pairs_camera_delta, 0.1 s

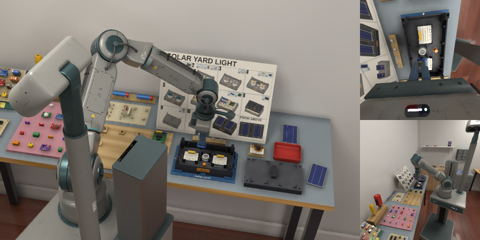R 80 71 1919, -4 73 68, -17 67 -72, 7. Base. Camera 1453, 3 -73 -69

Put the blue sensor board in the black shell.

position x=+15 y=+23 z=+13 rotation rx=+0.1 ry=+0.2 rz=-0.2 grip=-7 | base forward=+0 left=+0 turn_left=+0.0
